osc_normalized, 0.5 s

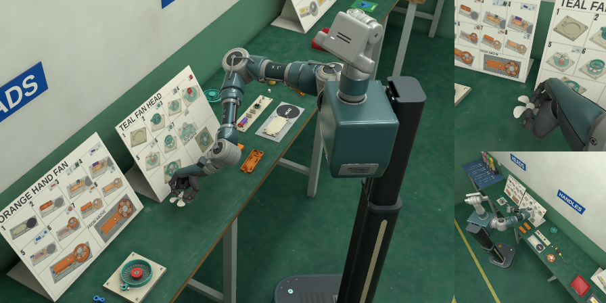R 534 -43 69, 28 42 -87, 82 -57 -1, 5, tips 18 32 106, 18 60 108, 7 45 63, -10 43 56, -22 42 51. Base. Camera 419 1184 1337, -2 -75 -66, -100 3 0

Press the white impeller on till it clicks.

[0.333, 0.679, -0.001, -0.029, 0.019, 0.309, 1.00, 0.000, 0.019, -0.007, 0.005, -0.019, -0.007, 0.000, 0.000, 0.000, 0.000, 0.000, 0.000, 0.000, 0.000, 0.000, 0.000, 0.000, 0.000]
